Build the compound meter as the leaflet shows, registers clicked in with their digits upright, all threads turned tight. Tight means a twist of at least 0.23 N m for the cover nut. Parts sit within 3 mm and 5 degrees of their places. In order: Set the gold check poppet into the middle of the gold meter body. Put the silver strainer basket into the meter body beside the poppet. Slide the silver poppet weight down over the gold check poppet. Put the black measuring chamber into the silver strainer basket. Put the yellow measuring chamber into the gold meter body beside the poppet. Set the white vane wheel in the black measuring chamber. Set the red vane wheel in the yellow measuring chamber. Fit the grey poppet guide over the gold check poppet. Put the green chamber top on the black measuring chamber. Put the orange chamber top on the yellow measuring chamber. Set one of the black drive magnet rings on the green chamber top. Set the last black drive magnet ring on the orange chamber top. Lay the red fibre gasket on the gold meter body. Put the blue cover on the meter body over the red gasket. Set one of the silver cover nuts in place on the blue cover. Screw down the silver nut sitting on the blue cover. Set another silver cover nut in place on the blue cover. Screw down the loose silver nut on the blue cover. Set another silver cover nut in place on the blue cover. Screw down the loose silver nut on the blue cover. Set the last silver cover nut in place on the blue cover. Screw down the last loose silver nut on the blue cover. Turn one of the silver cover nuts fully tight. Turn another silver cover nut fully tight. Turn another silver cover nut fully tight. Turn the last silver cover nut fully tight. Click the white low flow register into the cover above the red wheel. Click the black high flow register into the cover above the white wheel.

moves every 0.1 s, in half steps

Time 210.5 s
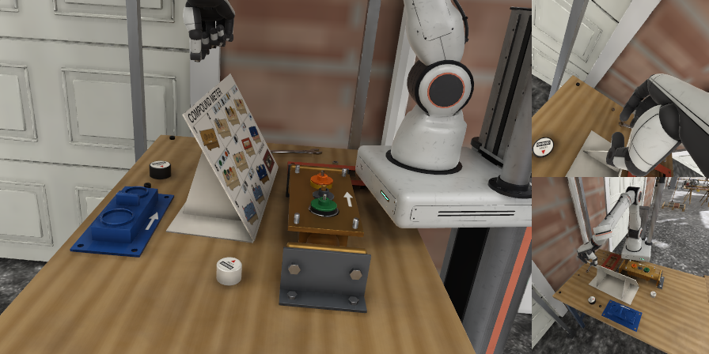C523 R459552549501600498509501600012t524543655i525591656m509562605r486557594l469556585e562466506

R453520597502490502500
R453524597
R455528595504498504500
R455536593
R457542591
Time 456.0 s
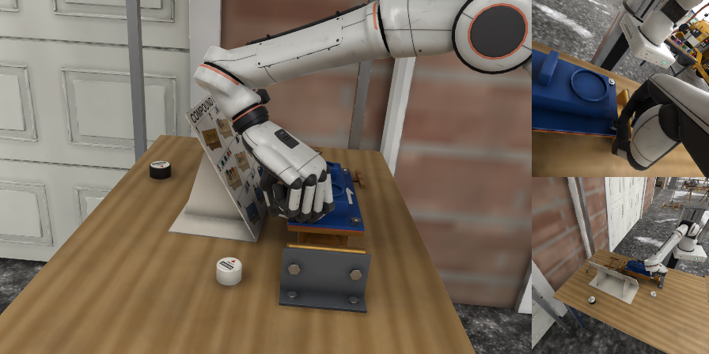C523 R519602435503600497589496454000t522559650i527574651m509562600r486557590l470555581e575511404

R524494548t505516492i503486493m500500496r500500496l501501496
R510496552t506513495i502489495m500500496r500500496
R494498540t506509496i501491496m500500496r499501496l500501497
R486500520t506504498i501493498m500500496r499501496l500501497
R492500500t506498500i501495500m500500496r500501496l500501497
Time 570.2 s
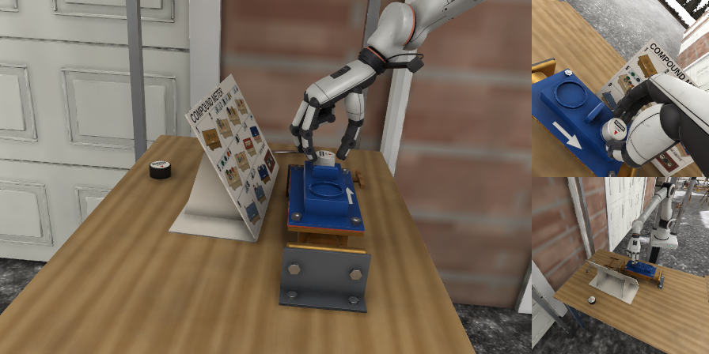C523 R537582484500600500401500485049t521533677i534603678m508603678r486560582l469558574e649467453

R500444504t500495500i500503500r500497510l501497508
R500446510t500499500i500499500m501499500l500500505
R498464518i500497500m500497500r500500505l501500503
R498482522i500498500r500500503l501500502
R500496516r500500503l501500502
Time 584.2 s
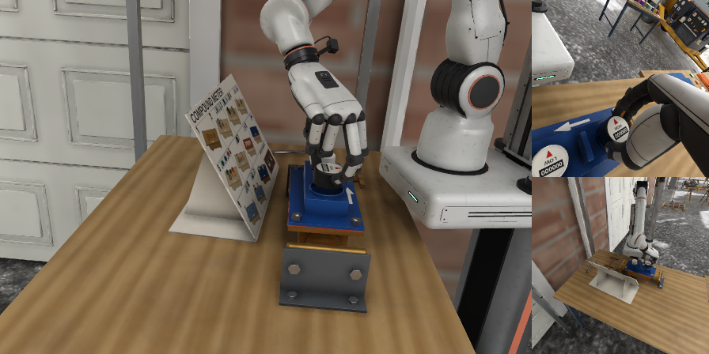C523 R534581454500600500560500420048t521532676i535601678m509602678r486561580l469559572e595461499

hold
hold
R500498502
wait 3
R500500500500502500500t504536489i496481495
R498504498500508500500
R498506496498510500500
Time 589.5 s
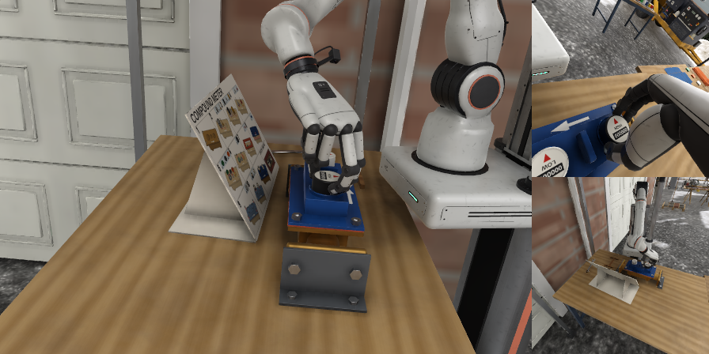C523 R533585453500600500555500416052t523530676i535603678m509602677r486561580l469559572e593461498

R500500502t500499500i500502500m500502500
R502496502t500498500i500502500m500502500
R502478502t500494500i500505500m500505500r500499502l500499502
R502458502t499495500i499505500m500506500r500500505
R496448500t499497500i499502500m500503500r500498505l501497507
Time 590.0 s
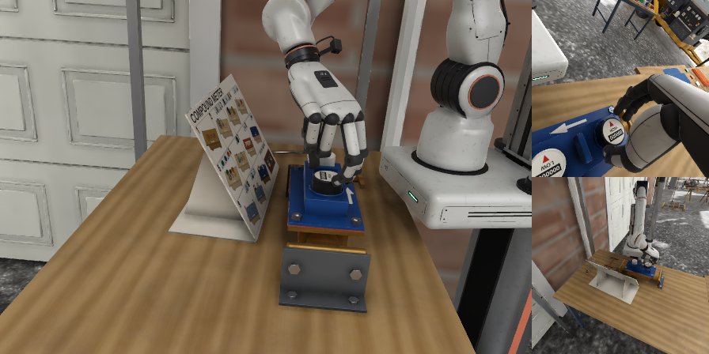C523 R533579453499600500555500417063t522525676i534609678m509608677r486560583l469558574e596461499

R492448494t499500500r500497509l501499504
R484466490l501498507
R480486488r499501505l501499506
R488498492r500500503
Rr500500503
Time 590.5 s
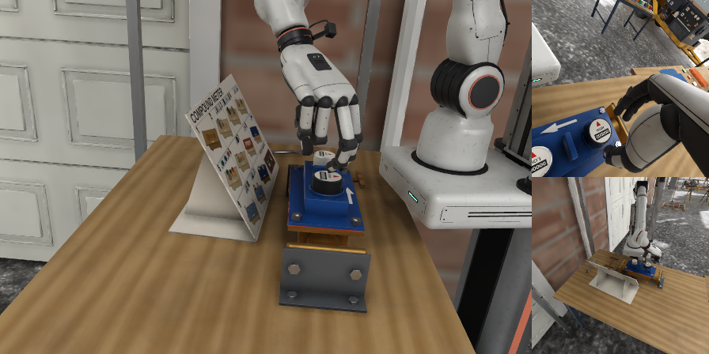C523 R529573451500600500555500417062t522525676i534608678m509608677r486559591l470556583e596461499

Rr500499502l500500501
Rr500499502
R500496502
R502476502
R504452504
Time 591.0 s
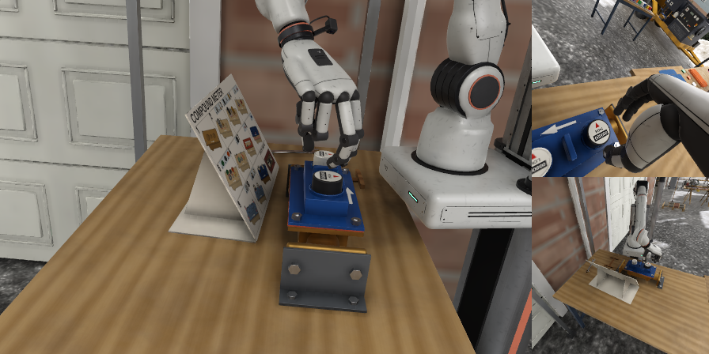C523 R530569451500600500555500417062t522525676i534608678m509608677r486557594l469556584e597461499

R512430508
R522420514
R540422523
R556430531
R569452539
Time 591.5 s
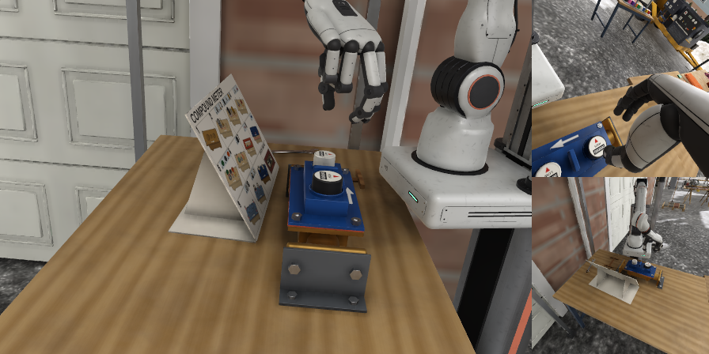C523 R540550456498600499555500417062t522525676i534608678m509608677r486557594l469556584e613459503

R575472543
R569490541502500496500
R559502535
R540514523
R524518516
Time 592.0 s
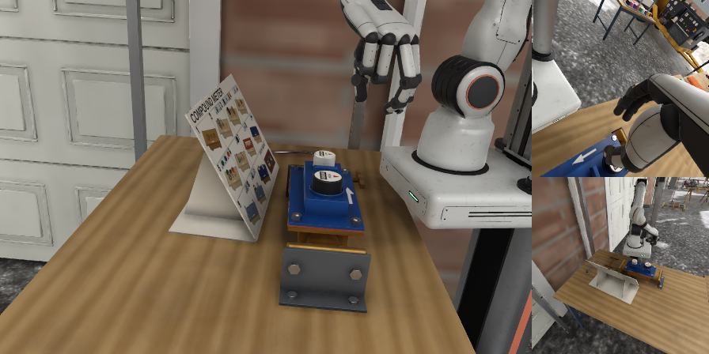C523 R555549465499600500555500416062t522525676i534608678m509608677r486557594l469556584e632462506

R510514508
hold
hold
hold
Rt500499501i500502501m500499500
Rt499491502i497512502m499487495
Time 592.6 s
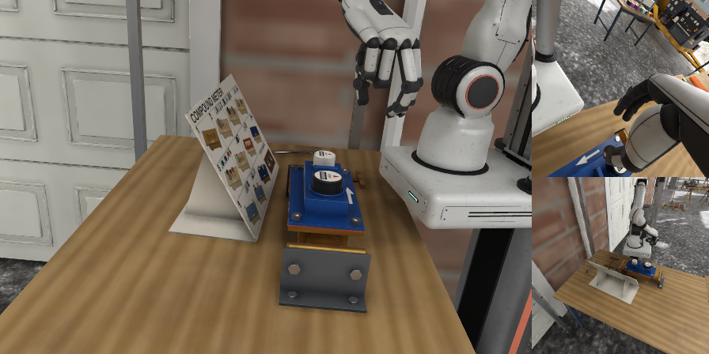C523 R556550465500600500555500417062t522525677i534608678m509608677r486557594l469556584e632462506

Rt499476502i493526502m498465471
Rt500466499i493534498m500456442
Rt501469497i492527496m501472444
Ri494515496m502489464
Rm501499484
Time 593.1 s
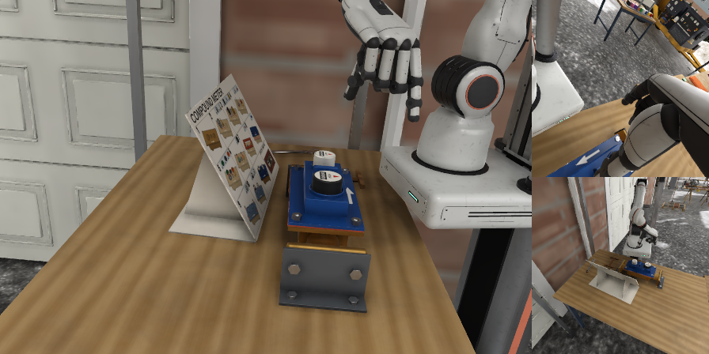C523 R556550465500600500555500417098t522486676i524647677m508563614r486557594l469556584e632462506

Rm500499491
Ri499500500
hold
hold
R492494494t500508502i500497501
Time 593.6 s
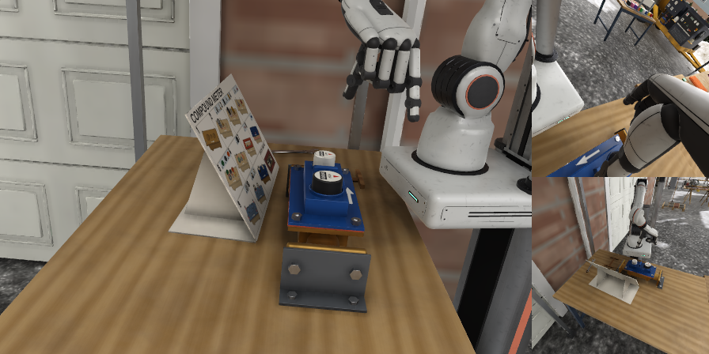C523 R556550465500600500555500417100t522484675i521649676m508562606r486557594l469556584e632462506

R482488488t500513502i500492502
R476486484t500516501i500489502
R472490480t500511500i500489501
R466494474t500509500i500489500
R460498471t499511500i499490500
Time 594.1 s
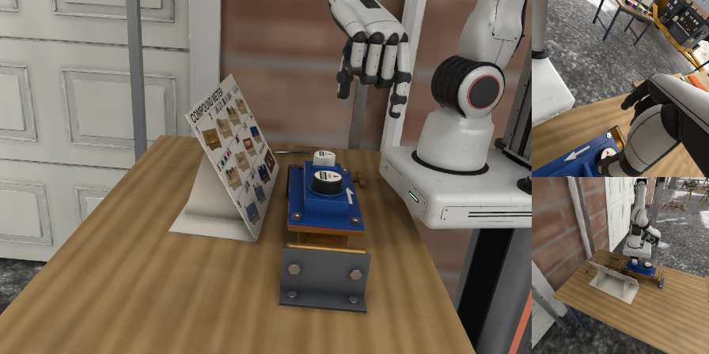C523 R548548459500600501555501417072t522504677i522631678m508562606r486557594l469556584e624460506

R456500469498498502500t500512500i500490500
R456502469t500510500i500490500
R456508469t500509500i500490500
R456512469500498500500t500508497i500490500
R458516469t500508493i500489494
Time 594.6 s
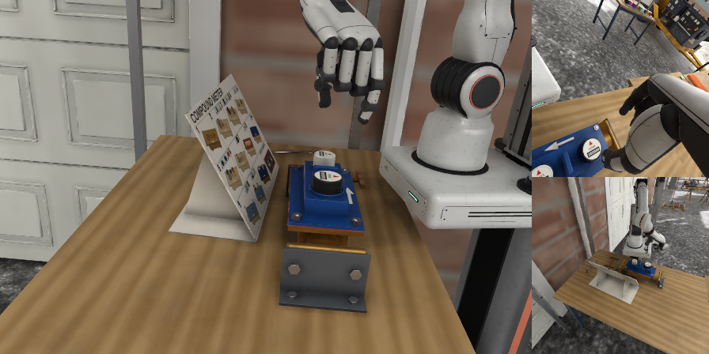C523 R535550450501600502557501418047t522520676i521615678m508562606r486557594l469556584e609459502

R460522471498498502500t500509486i500489487
R462526473t501508485i502488479
R464530475t500503492i502490484
R468536476498498502500t501506491i502490492
R472542480t501510494i501490498
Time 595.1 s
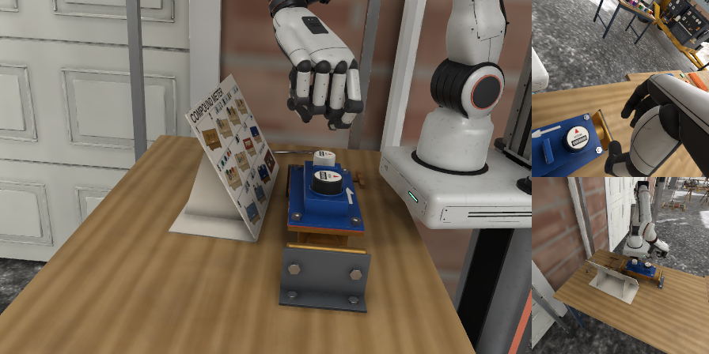C523 R526557443501600501558501419030t523529660i524598657m508562605r486557594l469556584e595461497

R474544482t502512494i501494499
R476546482i500496500
R480550486498498502500t500501501i500499500
R484552490t500499499i501493498m500500499r500500498l501500499
R488552492498498502500t500499500i500498500m500500501r500501500l501500501
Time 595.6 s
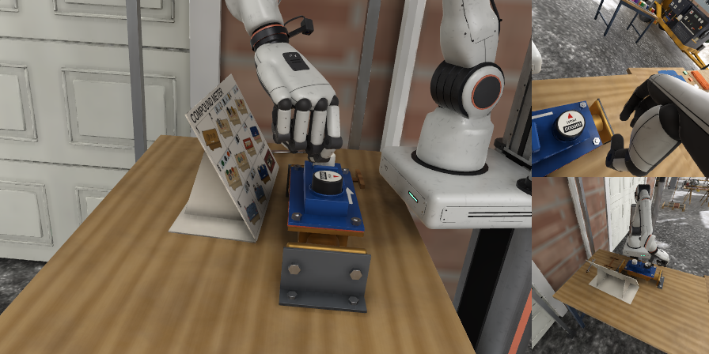C523 R519572438501600501559500419015t524539655i525590656m508561604r486557593l470556584e584464493

R490552494t500502499i500497499m500500501l501500500
R492552496t501511497i501492497m500500498r500501498l500500498
R496552496498498502500t500503500i500501500m500501500r500499500l500500501
R498548498r500499500l500500501
R498546500t500496502
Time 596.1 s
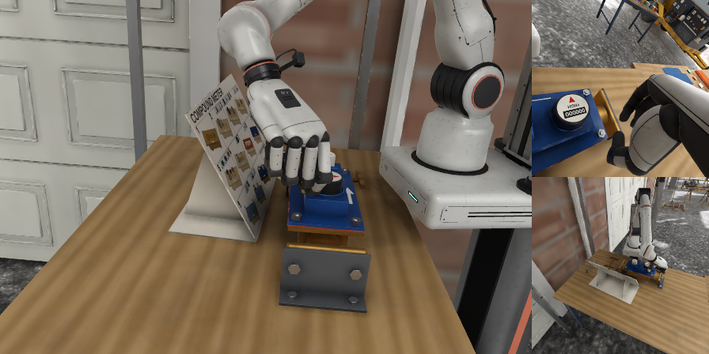C523 R517587436500600500560500420011t524544654i525590656m509562605r486557593l470556585e576468490

R498540500m500500501
R500536500
R500530502
R502524502
R502520502
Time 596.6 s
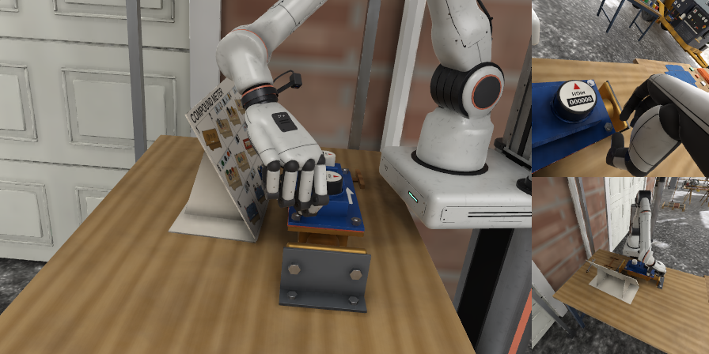C523 R516596436500600500560500420013t524542655i525591656m509562605r486557593l470556585e571471488

R502516502500498500500
R502508502
hold
R502498502
hold
R500498502498502500500
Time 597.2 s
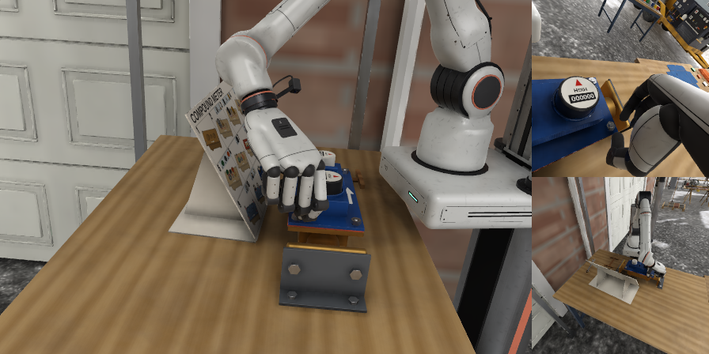C523 R516598436500600500561500421013t524542655i525591656m509562605r486557593l470556585e569472487

R500498504496512498500
R498498506494524496500
R500498508494528498500
R500498508496528500500
R500498506498528500500
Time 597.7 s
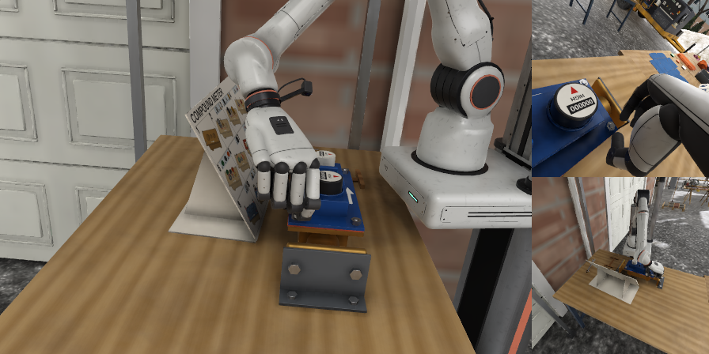C523 R516598437502600496541496409013t524542655i525591656m509562605r486557593l470556585e572470490

R500498504500528500500
R502498504500526502500
R502498506500524502500
R500498504500516502500
R502498502
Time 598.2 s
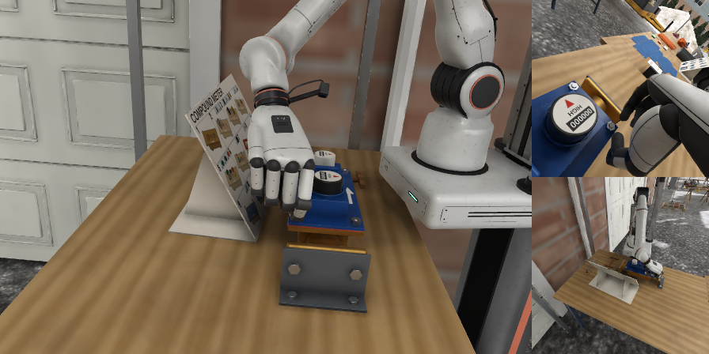C523 R515598438501600496522496402013t524542655i525591656m509562605r486557593l470556585e577467493

hold
hold
hold
R506498504
R510500504500502500500
R512500506
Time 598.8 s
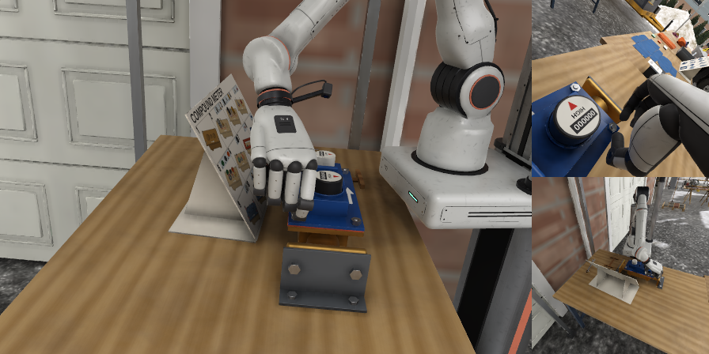C523 R517598438501600496521496402013t524542655i525591656m509562605r486557593l470556585e578467493

R512500506500502500500
R512500506500502500500
R508504504500502500500
R504506502
R502508502
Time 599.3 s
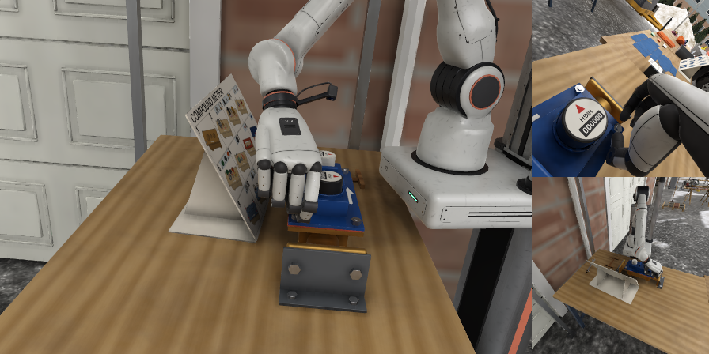C523 R518600439501600496520496402013t524542655i525591656m509562605r486557593l470556585e579466493

R502508502
R502508502
R502508502
R502510502
R500510502
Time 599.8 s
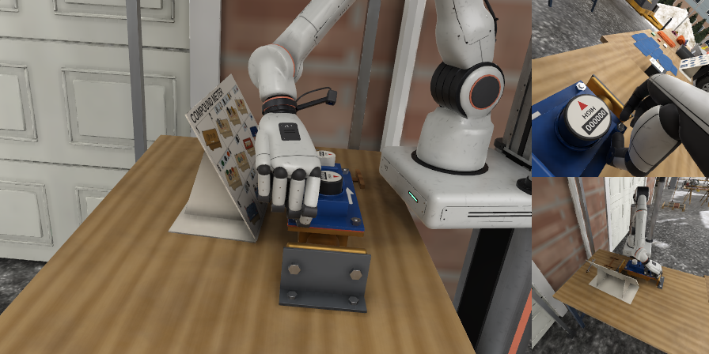C523 R519602439501600496520496402013t524542654i525591656m509562605r486557593l470556585e577467493

R502498502
hold
hold
hold
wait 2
R500496502494500500500
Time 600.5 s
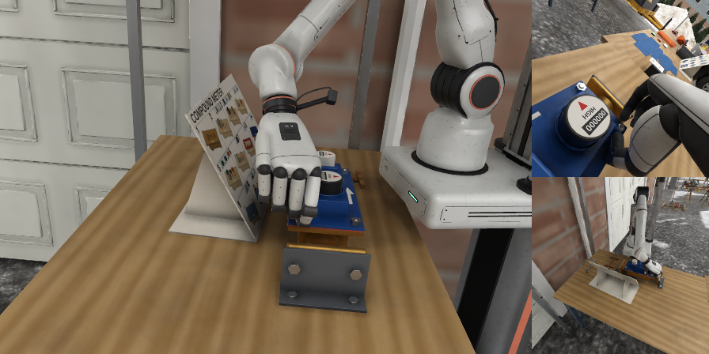C523 R519602439501600496520496402013t525542655i525591656m509562605r486557593l470556585e578467493

R500494502490502498500
hold
R500498504498500500500
hold
hold
R502498500t500504500i500497500
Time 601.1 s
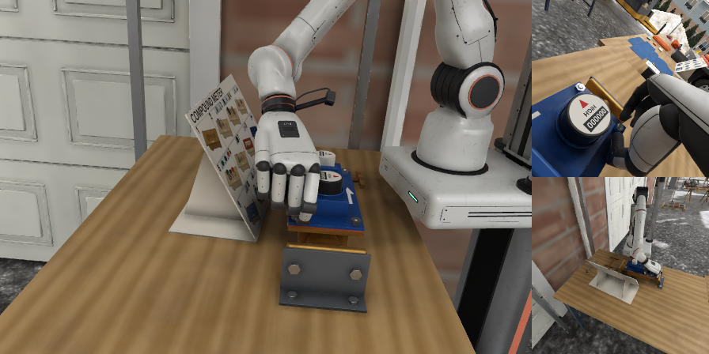C523 R518601439501600492519492402013t525542655i525591656m509562605r486557593l470556585e577467494

Rt500506500i500495500
hold
Ri501495500
Rt500502500i501495500
Ri501495500
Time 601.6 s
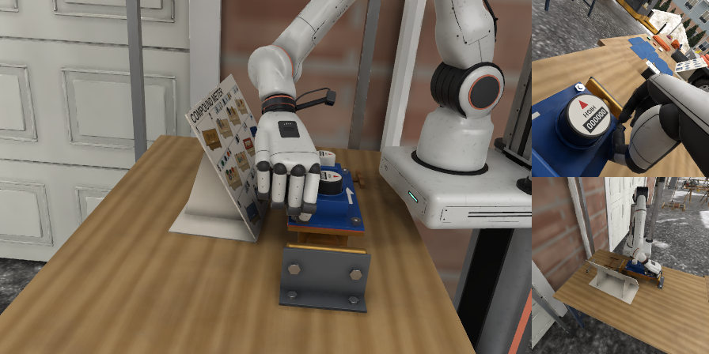C523 R518601439501600492519492402004t525548655i526585657m509562605r486557593l470556585e577467494

Rt500503500i500495500
Rt500503500i499500500
Rt500499500
Rt500503498i501495497m500500499r500501499l500500499
Rm500500498r500501498l500500498
Rm500500497
Rr500500498l501500498
Ri500496499m500500498
hold
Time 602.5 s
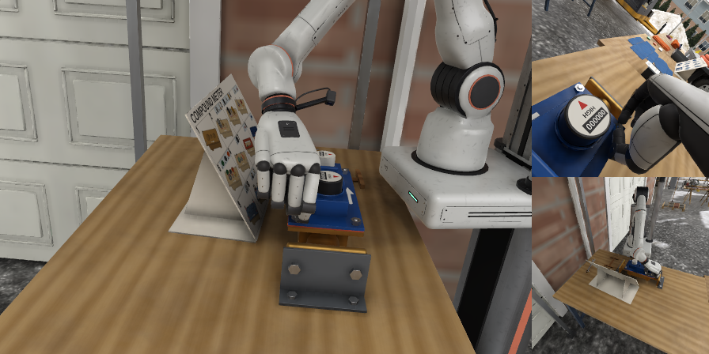C523 R518601438501600492519492402001t525550655i526582656m509562602r486557591l470556582e577467494

hold
hold
hold
hold
hold
hold
R502500502500502500500
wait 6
R500500504500502500500
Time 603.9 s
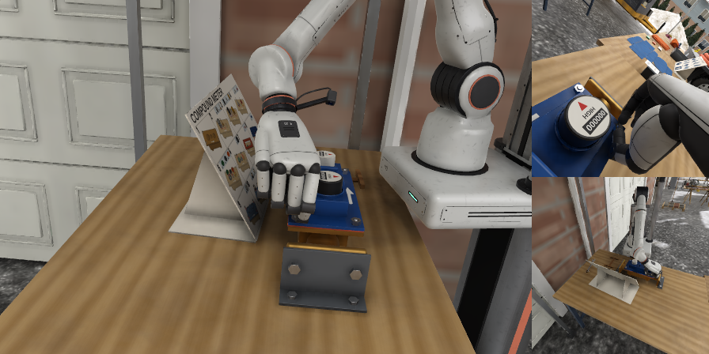C523 R518601438502600492518492402001t524550655i526582656m509562602r486557591l470556582e577467494

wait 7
R502500502500502500500
hold
hold
hold
hold
hold
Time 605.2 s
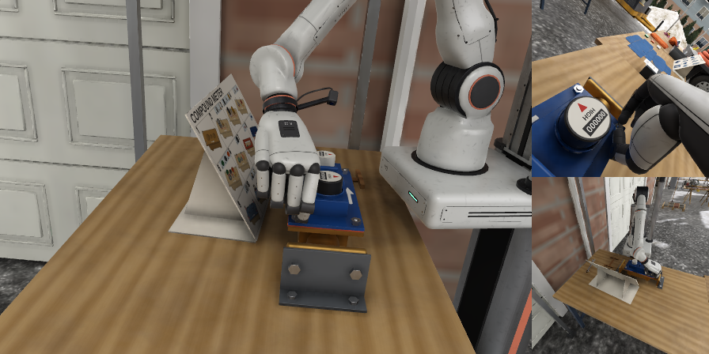C523 R518601438502600492516492402001t524550654i526582657m509562602r486557591l470556582e578467494

R500500504498502502500
hold
R500500502500500500500
Rt501503499
hold
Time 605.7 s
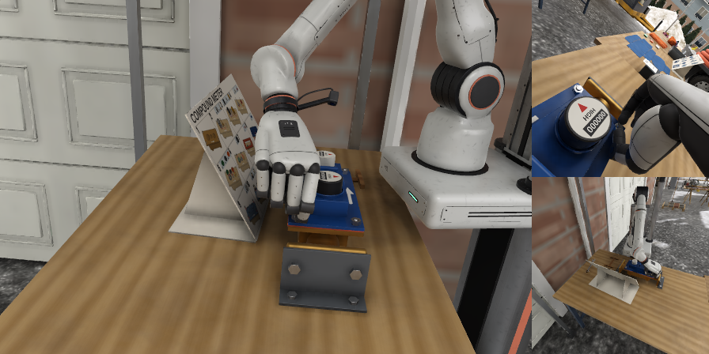C523 R518601438501600492516492402001t524550654i526582657m509562602r486557591l470556582e578466494

R502500502500502500500t501503498
Rt501504498r500500499
hold
Rt502505498i501495498m500500499l500500499
hold
Rt502506497i501494497r500501499
hold
R502500504500502500500t502507497i501493497m500500499r499501499l500501499
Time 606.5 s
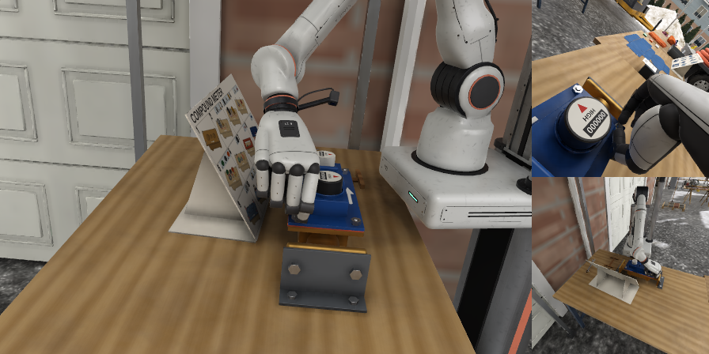C523 R518601438501600492515492401001t524550654i526582656m509562601r486558589l470556581e578466494

hold
Rt502509496i502492496m500500498r500500499
hold
Rt502510496i502490496r500500499l501500499
R502500502
hold
R502500502500504502500t502511494i501489494m500500499r500500499l500500499
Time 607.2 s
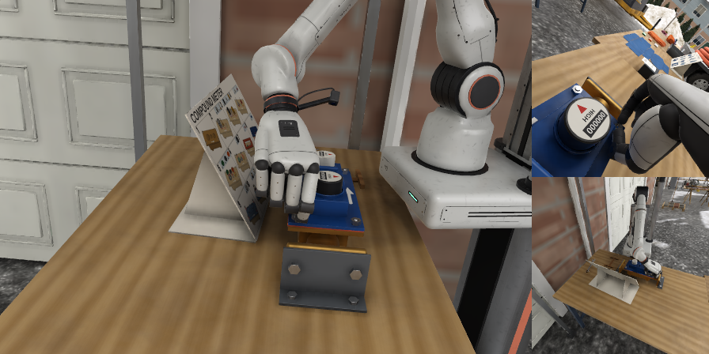C523 R518601439501600492513492401001t525550655i526582657m509562599r486558588l470557579e578466494

R502502504500512500500
R502500504500520500500t502513494i502488494
R500500504500524500500
R500500504500522502500t504514493i503486493m500500499r500501499l501500499
R500500504500514502500
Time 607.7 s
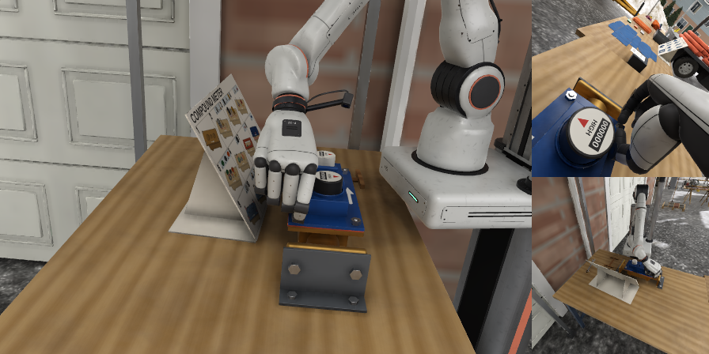C523 R518601439500600492496492400000t523550654i526582657m509562597r486558587l470557578e583465495

hold
Rt505515492i502485492m500500499
hold
Rt504512494i501488494r500500499
Rt501504498i500496498
R500498504t500499500i501500500m500500501r500500501
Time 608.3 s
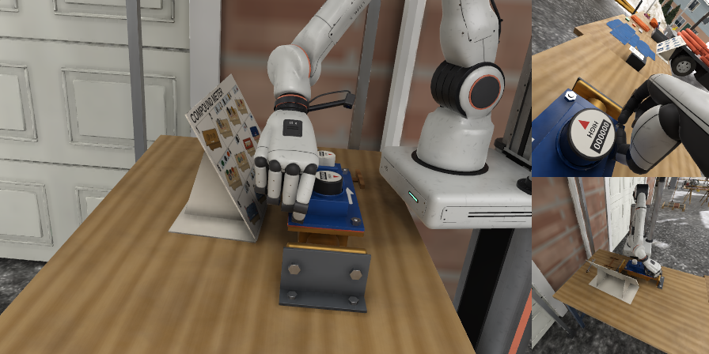C523 R519601439499600492495492400001t523550654i526583657m509562596r486558586l470557578e584464495

Rt500498500i501501500r500500501
Rt500497500i500502500
R500496502t500496500i500503500
R500494502t500494500i499506500m500500501r500500501l500500501
R500490500t501494500i499507499m500500504r500500503l500499502
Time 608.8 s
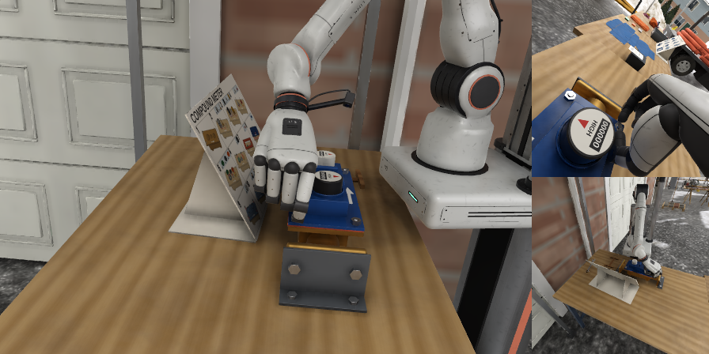C523 R518600439499600492495492400009t523545654i526588657m509562598r486558587l470557578e584464496

R500486500i498505500m500500506r500498504
R490486500502500500500m500500506r500498504l500500502
R480490498506500500500i499500500r499500503l500500502
R484496498m500500502r499500503l500500502
R494498500502500500500l500500502
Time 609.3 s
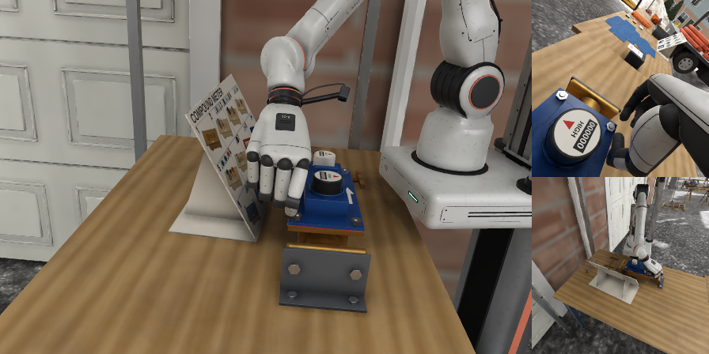C523 R515598439500600495495495400013t524542654i525591656m509562604r486557593l469556582e584464495

Rm500500501r500500502l501500502
R502498502l501500502
hold
hold
R502498500500486500500
R502498498500472500500
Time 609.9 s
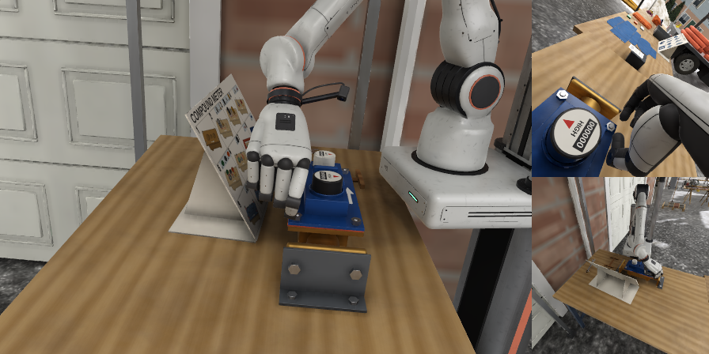C523 R515598439500600495496495400013t524542654i525591656m509561605r486557594l470556584e583464495

R500500498500468500500
R500500498500468500500
R502500498500468498500
R502498498500466498500
R502498496500466500500
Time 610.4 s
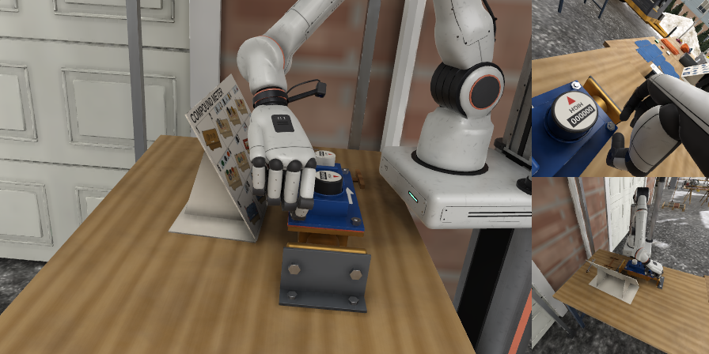C523 R515598437501600495530495405013t524542654i525591656m509561605r486557594l470556584e575468492

R502498496500468500500
R502500498500468498500
R502500498500468498500
R504498498500468500500
R504498498500468500500
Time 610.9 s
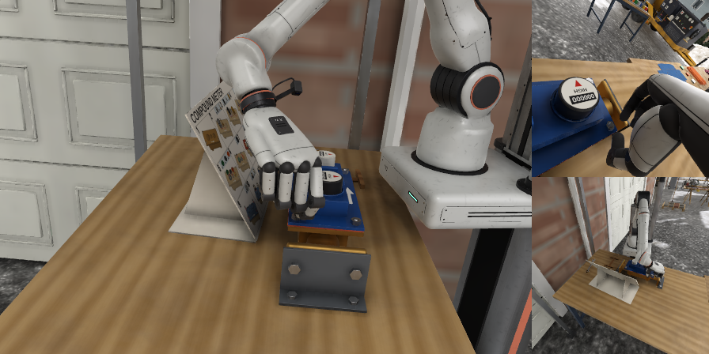C523 R516598436502600495558495419013t524542654i525591656m509561605r486557594l470556584e569472489

R504500498502468500500
R504500498502468500500
R506498498500468498500
R504498498500470498500
R502500500500482500500
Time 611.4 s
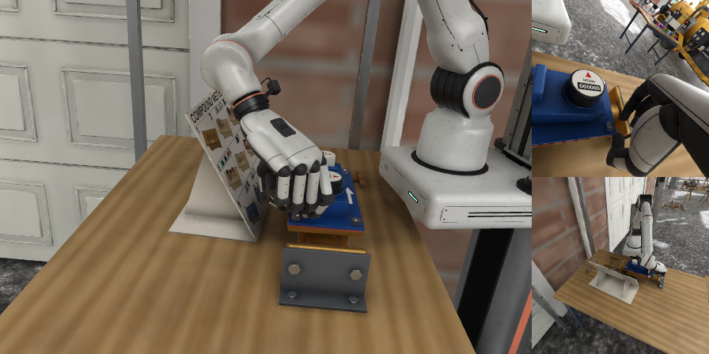C523 R517598435503600497580495440013t524542654i525591656m509561605r486557594l470556584e564476484

R502498502
hold
hold
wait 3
R504498502
hold
